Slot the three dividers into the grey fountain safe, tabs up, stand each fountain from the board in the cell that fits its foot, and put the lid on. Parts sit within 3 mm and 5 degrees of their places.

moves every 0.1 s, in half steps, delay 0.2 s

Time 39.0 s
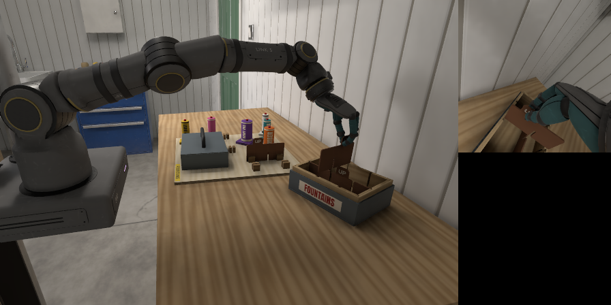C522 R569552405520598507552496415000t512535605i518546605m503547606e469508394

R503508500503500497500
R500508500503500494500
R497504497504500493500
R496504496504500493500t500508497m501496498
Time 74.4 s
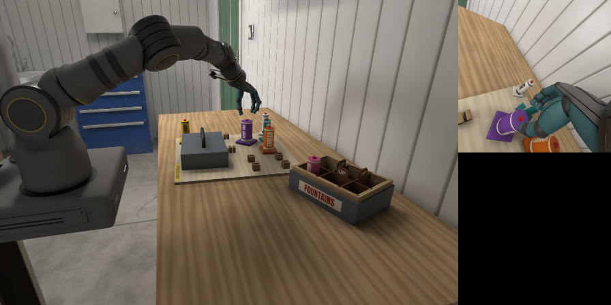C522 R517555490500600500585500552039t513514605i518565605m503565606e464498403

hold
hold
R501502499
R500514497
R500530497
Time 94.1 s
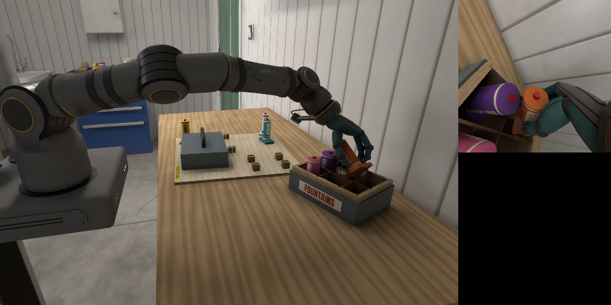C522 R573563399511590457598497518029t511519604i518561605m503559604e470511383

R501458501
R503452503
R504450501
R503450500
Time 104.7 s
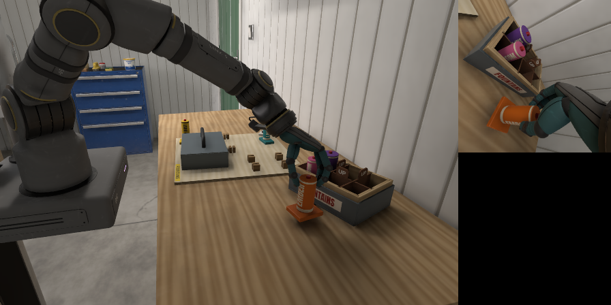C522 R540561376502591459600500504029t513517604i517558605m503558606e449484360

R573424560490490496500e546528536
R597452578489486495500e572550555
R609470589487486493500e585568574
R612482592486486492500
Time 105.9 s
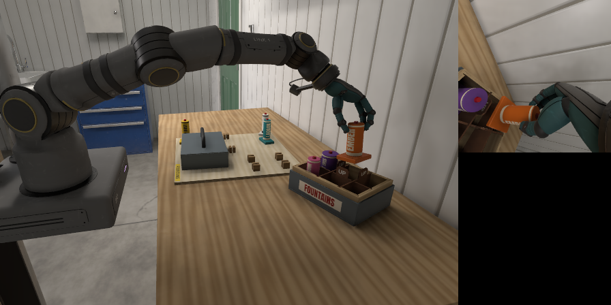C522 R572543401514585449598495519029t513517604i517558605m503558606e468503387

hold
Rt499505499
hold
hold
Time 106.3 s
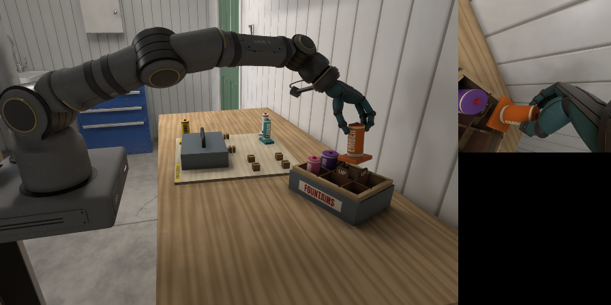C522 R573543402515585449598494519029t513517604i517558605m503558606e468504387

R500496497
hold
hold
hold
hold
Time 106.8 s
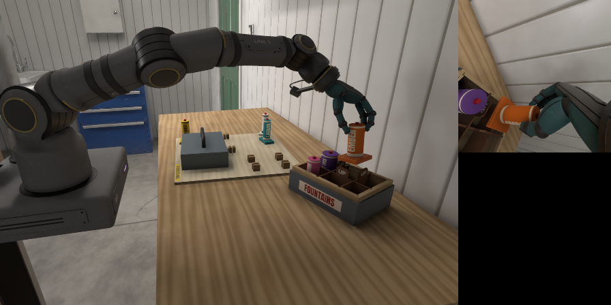C522 R573543401515585449598494519029t513517604i517558605m503558606e468504387

R499504501496498496500
R496510504494496492500
R494516503
R496518501497498494500
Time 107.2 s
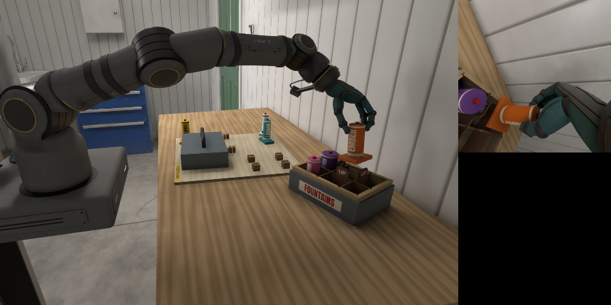C522 R573543401515584449598494519029t512517604i517558605m503558606e468503387

R497516500
R499508501
hold
hold
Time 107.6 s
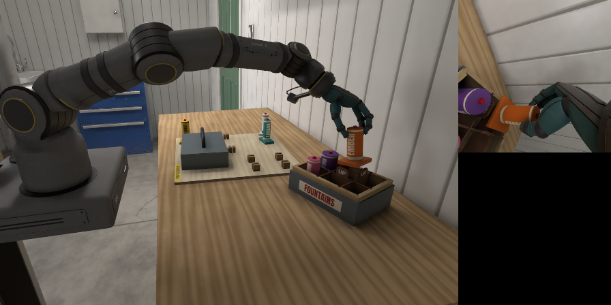C522 R572546402519583447597491521029t512517604i517558605m503558606e467502385

hold
hold
R499500501497500500500
R497500503
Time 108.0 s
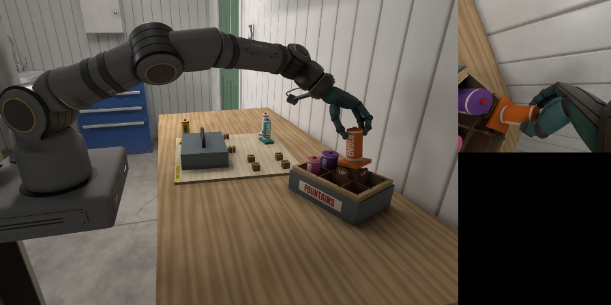C522 R572546402519583447597491521029t512517604i517558605m503558606e467502385

R497500506
R496500504499500499500
R496504501
R496506499500500500500
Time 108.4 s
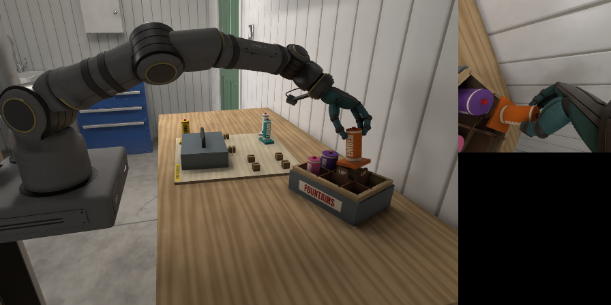C522 R572547403519582446597491521029t512517604i517558605m503558606e467502386

R496508496501500501500
R497508494
R497506494
R499504496501500501500
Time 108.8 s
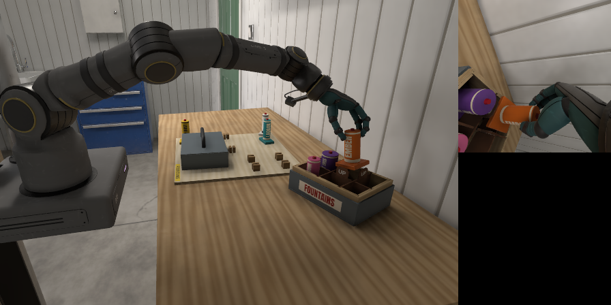C522 R571548403519582446597491521029t512517604i517558605m503558606e467501385

hold
hold
hold
hold
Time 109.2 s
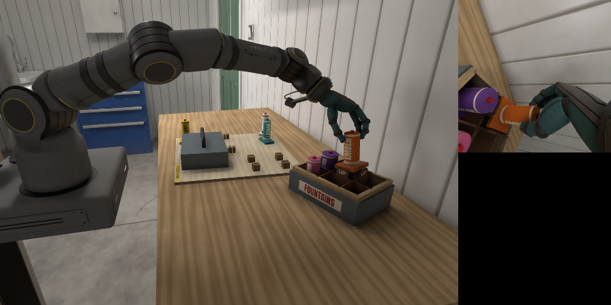C522 R571549402518582446597492521029t512517604i517558605m503558606e467501385

R501506496506502503500
R503512491511502505500
R505520486516502510500
R507520484516500510500
R507524487513500510500
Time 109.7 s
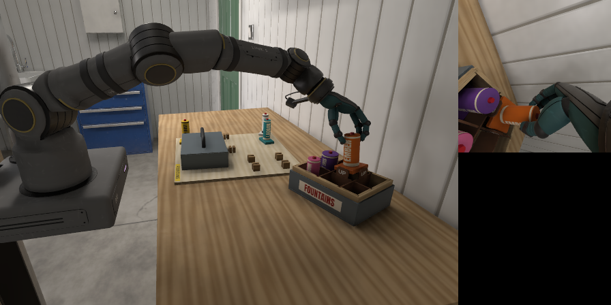C522 R571550402516584449598493520029t512517604i517558605m503558606e468502384

R508522491510500507500
R506530494507500504500
R504534499
R501542499
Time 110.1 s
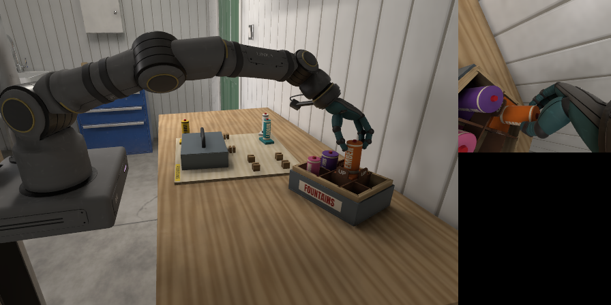C522 R572554400512589455598496519029t512517604i517558605m503558606e469505383

R500544500
R500542500e507520496
R500536500
R500528500t501505499i501497499m500497498
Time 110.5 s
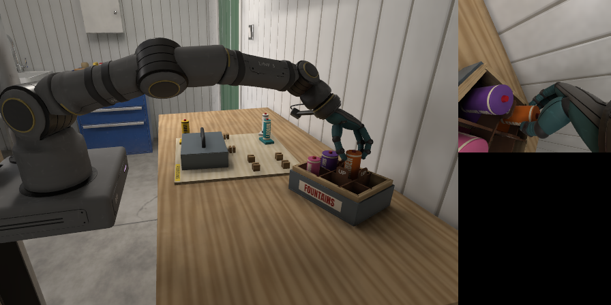C522 R573560400512589456598496519029t512517604i517558605m503558606e470508383

R500518500
R499512499
hold
hold
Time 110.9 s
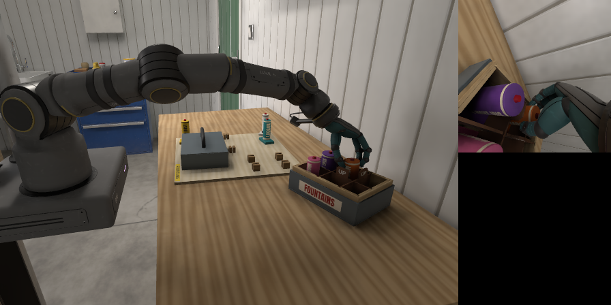C522 R573565400512589456598496519029t513517604i518558605m503558605e470510383

R500500500
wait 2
Rt500502500i500499500m500499500
Rt500501500i500501500m500500501
Rt500499500m500501500
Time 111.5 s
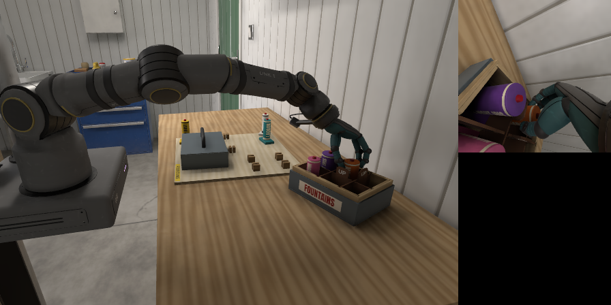C522 R573565400512589456598496519029t513517604i519558605m503558605e470511383

Rt500498500i500502500m500502500
Rt500497500i500502500m500502499
Ri500503500m500503500
Rt500499500i500502500m500502500
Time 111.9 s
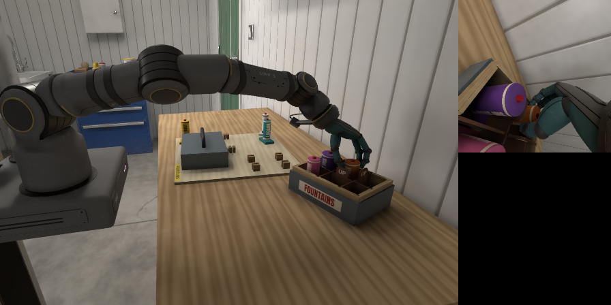C522 R573566400512589456598496519032t512515604i519560605m503560605e470511383

Ri500503500m500503500
R499490499i499502500
R499476499i499502500m501502500
R499454499
R499434501
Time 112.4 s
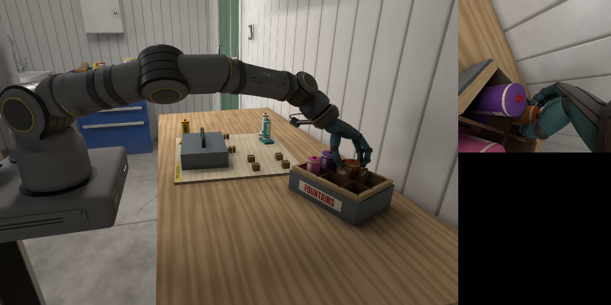C522 R573565400512589456598496519038t512514604i518564605m503564605e470511383

R479430519504500501500
R444444546509500503500
R409468574511500503500e468426469
R387486591513502504500
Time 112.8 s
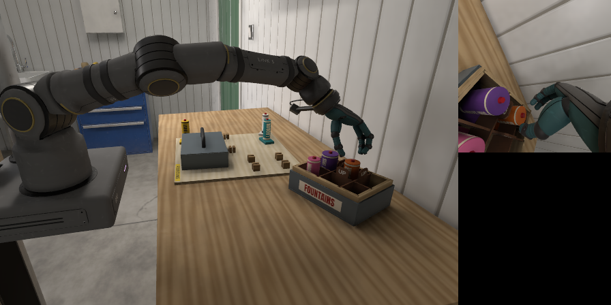C522 R571556401512590457598496519038t512514604i518564605m504565605e469507383

R377496598514502505500
R374498601517502505500
R371500601517500505500
R373502602517500505500e468452505
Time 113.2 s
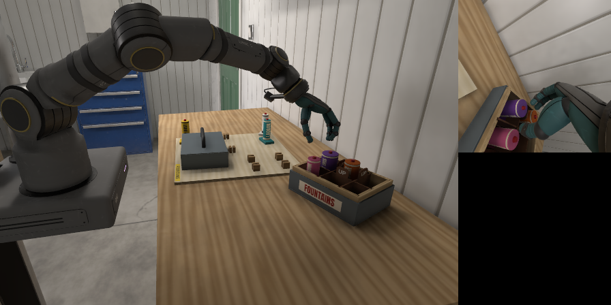C522 R554553416510593464598496519038t512514604i518564605m504565605e464495379

R373502602517500505500e472460509
R376502602518502507500
R374500601518502507500
R374500601517502505500
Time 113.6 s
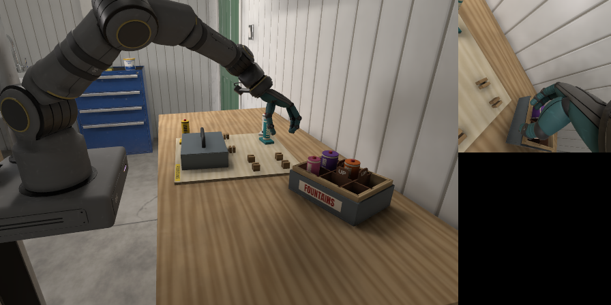C522 R534553432508596472598497518038t512514604i518564605m504565605e458486379

R373500602516500507500e481478531
R374500601516500507500e486484534
R376502602516500507500e491490538
R377502601517500505500e491490544
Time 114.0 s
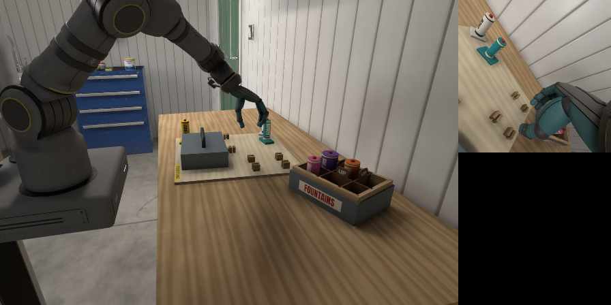C522 R514554449505598481598498517038t512514604i518564605m504565605e454481383

R376502602517500505500e492494551
R376500600517500505500e492498554
R374500601517502505500e494502561
R376500600516502504500e494506567
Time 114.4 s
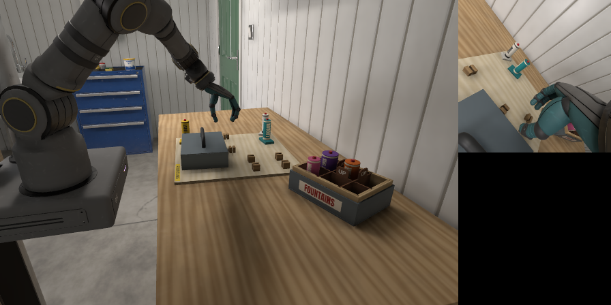C522 R494554466503599490599499517038t512514604i518564605m504565605e452479390

R378500597516500504500e493510571
R384500594516500504500e491512569
R399500581516500504500e490514562
R422500563
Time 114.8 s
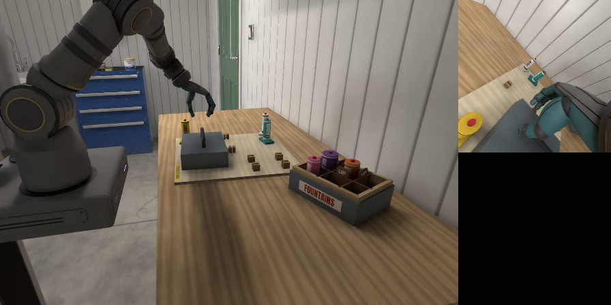C522 R474554482501600499599500516038t512514604i518564605m504565605e451480400

R448500542509500503500
hold
hold
R497498500
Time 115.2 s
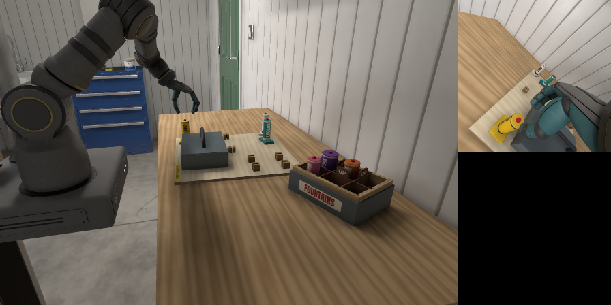C522 R462554492499600504599500516038t512514604i518564605m504565605e450482410

hold
hold
R501516496t500498500i500502500m500502500
R503534494
R503548494499500499500
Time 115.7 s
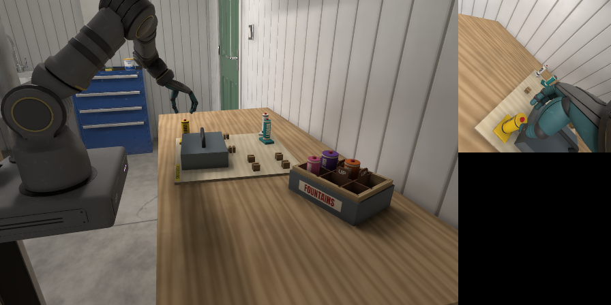C522 R461554493499600505599500516038t512514604i518564605m504565605e449482410

R501552496
R501546496
R501540496
R500526497
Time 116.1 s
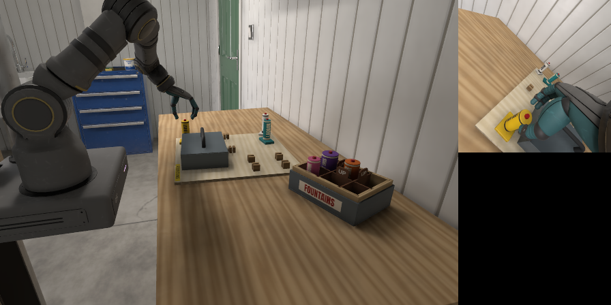C522 R461560493499600505599500516042t512512604i518566605m504566605e450484412

hold
hold
hold
hold
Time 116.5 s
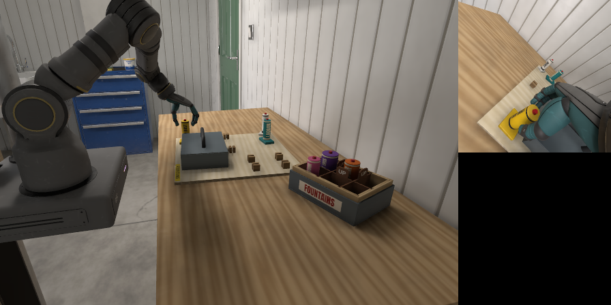C522 R461566492499600505599500516042t512512604i518566605m504567605e451485414

Rt500506500i500495500m500494500
Rt500512500i500489500m500489500
Rt500512500i500488500m500488500
Rt500510500i500493500m500495500
Rt500498500i499500500
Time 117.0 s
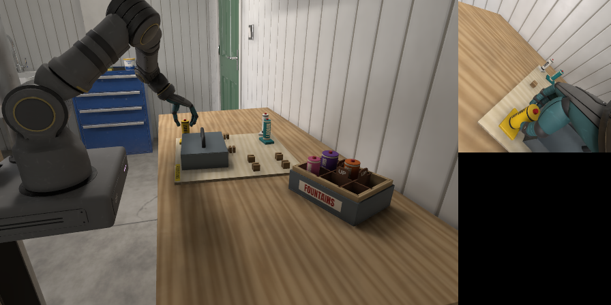C522 R461566492499600505599500516027t512519604i518559605m504559605e451486414

Rt501502499i500498499m500499499
Rt501504499i500497499m500498499
Rt501506499i500496499m500498499
R501488499e503500494
R501466499e500492489
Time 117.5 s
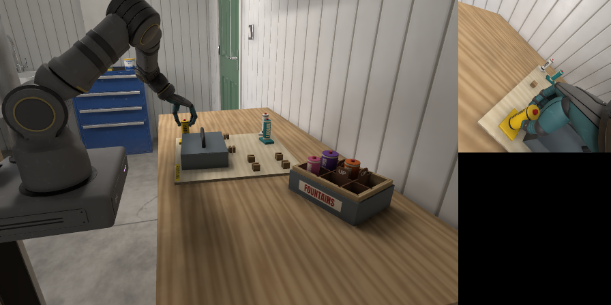C522 R461566492499600505599500516024t513520604i518557605m504556605e451486414

R503436497e493480479
R503408497t500505499e483468472
R510392487500504500500e478460462
R524386473500508500500e477458452
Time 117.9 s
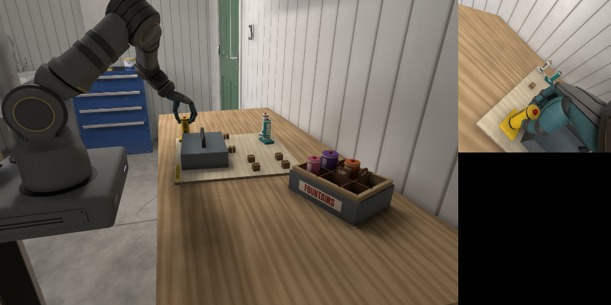C522 R461562492499600505599500516023t513521604i518557605m503556605e451485412

R547402448501516499500e481458442
R574432424500524497500e485464432
R593462404500530497500e488470429
R604482392499532496500e489478431
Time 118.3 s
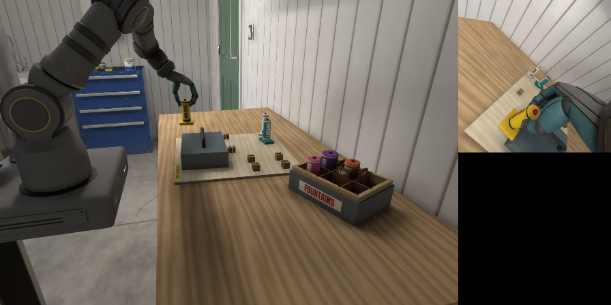C522 R464545489500600505599500513023t513521604i518557605m503556605e447478405

R607490387499534496500e489482434
R607492387497534494500e489486439
R607494387499536496500e491490446
R607494387499536496500e494494452
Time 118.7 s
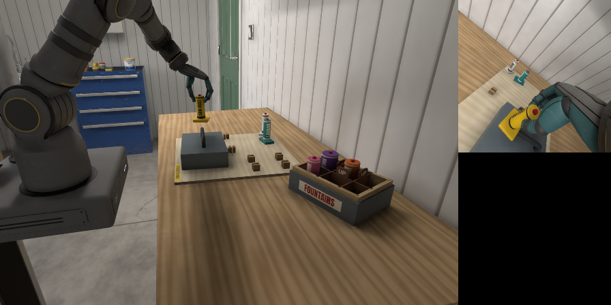C522 R479540474503600505600498496023t513521604i518557605m503556605e446474394

R607494387499536496500e497498458
R607492387497534494500e499502463
R609492388497534494500e504506467
R609492388497534494500e509510473
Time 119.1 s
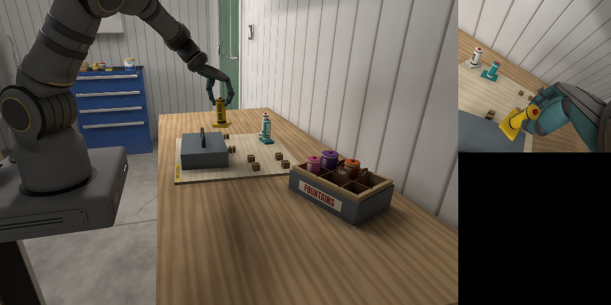C522 R497540456506600504597495477023t513521604i518557605m503556605e444473385

R609492388497534494500e515514476
R609494388497534494500e521518478
R607494387497536494500e527524484
R607494387497536494500e532530487
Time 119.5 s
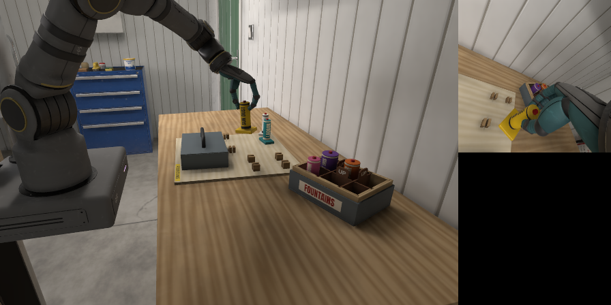C522 R514538438509600501591493459023t513521604i518557605m503556605e445474381

R607494387496536496500
R607494389496534496500
R607494389496534496500
R607494389496534496500
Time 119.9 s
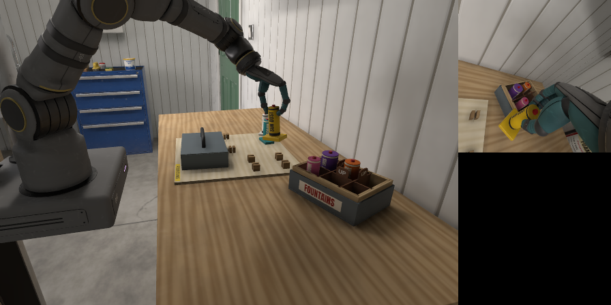C522 R531537420511599498581490442023t513521604i518557605m503556605e450478378

R604498392496534496500
R599510398496532496500e555572518
R579524418497526497500
R553542445497516497500
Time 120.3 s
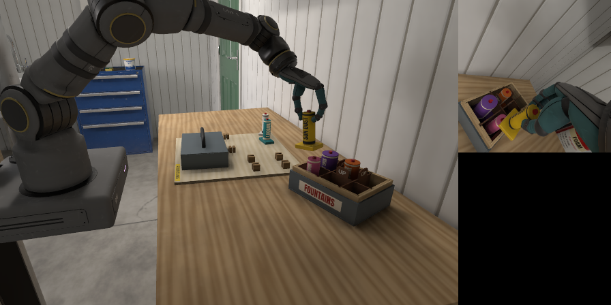C522 R548537402511599493568488428023t513521604i518557605m503556605e458486379

R526542473
Rt499505499m500498500
R503512497
hold
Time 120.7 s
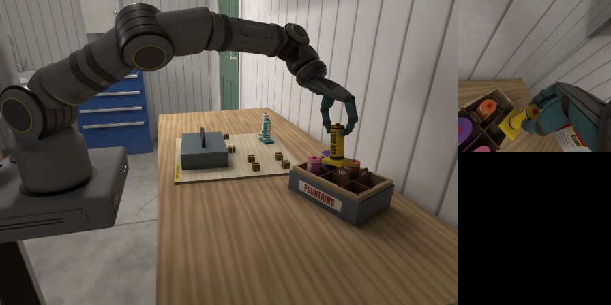C522 R558542391511599491560486421023t513521604i518557605m503556605e464495381

hold
hold
R500502506497502500500
R500506508494504500500
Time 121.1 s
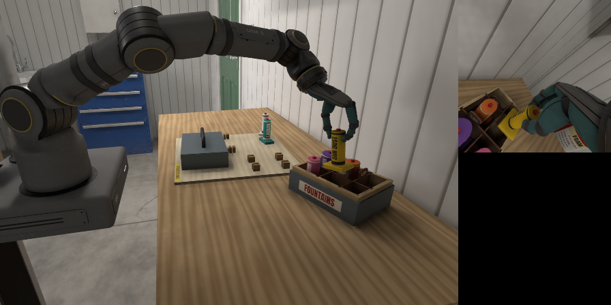C522 R559543391512599490559485421023t512521604i518557605m503556606e464496381

R500512508
R500516506496502501500
R503520503
R504522504
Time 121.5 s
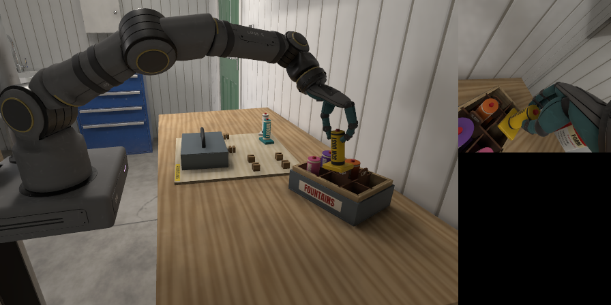C522 R559544392511599488558484420023t512521604i518557605m503556606e465497383

R506522503
R506522503
R504522501
R501520501
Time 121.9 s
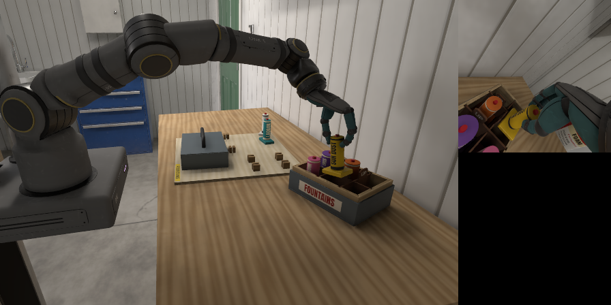C522 R559548392511599487558483420023t512521604i518557605m503556606e466499384

R499514501
R496508504
R496504504
R496502504
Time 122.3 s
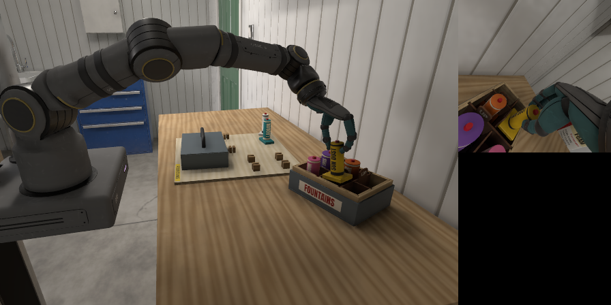C522 R560551393511599487558483420023t512521604i518557605m503556606e467500384

R497506503501500501500
R499514499504500501500
R503526489513500507500
R508538480520500514500
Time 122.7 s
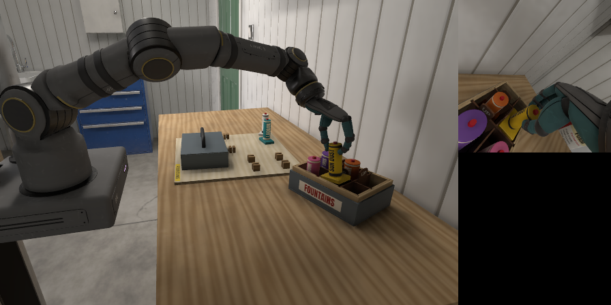C522 R559552394511599487558483420023t512521604i518557605m503556606e467500384

R510546479521500515500t501505499
R511548483517500511500
R506544491
R501536496
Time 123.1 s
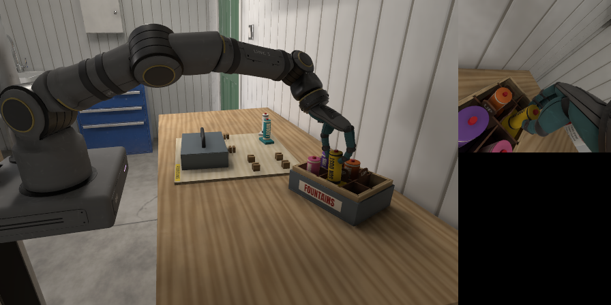C522 R560557392505600496559493419023t512521604i518557605m503556606e468503383

R500526497
R500520497
hold
R500506500
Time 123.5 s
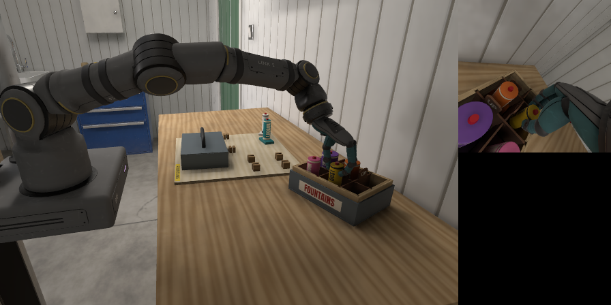C522 R560564391503600500559498419023t512521604i518557605m503556606e469506382

hold
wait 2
Rt501503499i500498499
Rt500501500i500499500m500499500
Rt500499500i500501500m500501500
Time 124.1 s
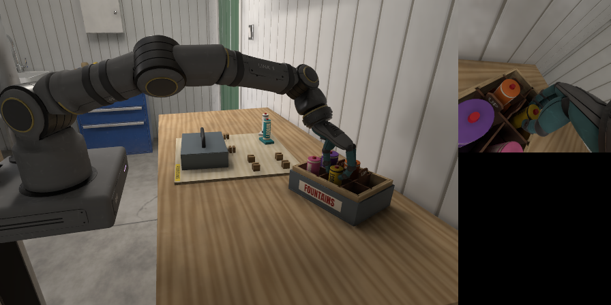C522 R560565391503600500559498419023t512521604i518557605m503556606e469507382

Rt500499500i500501500m500502500
Rt500498500i500502500m500502500
Rt500497500i500503500m500503500
Rt500497500i500504500m500504500
Rm500504500
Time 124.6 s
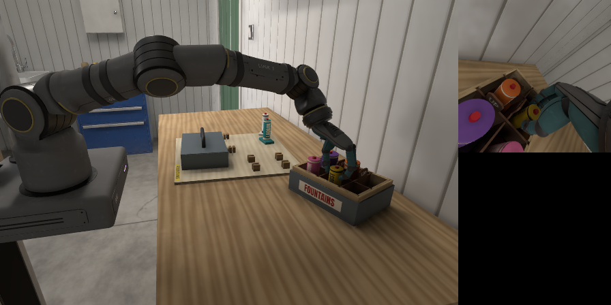C522 R560565391503600500559498419027t512519604i518559605m503558606e469507382

hold
hold
R500496500t501499500
R500484500e501502496
R500466500
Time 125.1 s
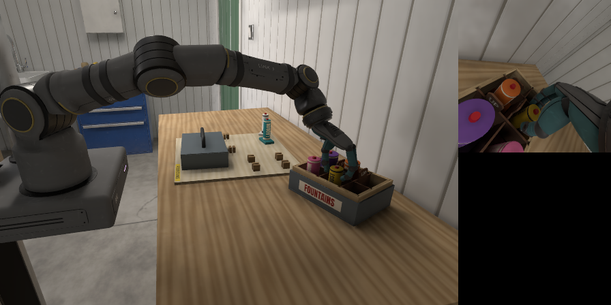C522 R560565391503600500559498419033t512517604i518562605m503563606e469507382

R500444500501498501500
R497430509500492503500
R489438540496468507500
R481458577490440510500
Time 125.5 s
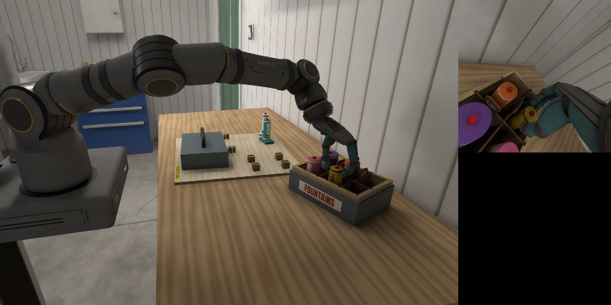C522 R561561391503600500559498419034t513516604i518562605m503563606e469506381

R475480606486416512500
R471492619483404512500e484466490
R468498622480400512500e489476492
R468500625480400509500e491484497
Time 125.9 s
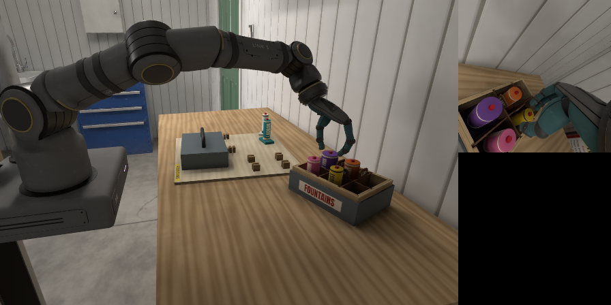C522 R558553400499600496577498437034t513516604i518562605m503563606e467500381

R467502626477400506500e494490503
R467502626479400502500e497494506
R464502626479398499500e500498506
R462502625479398496500e502502507
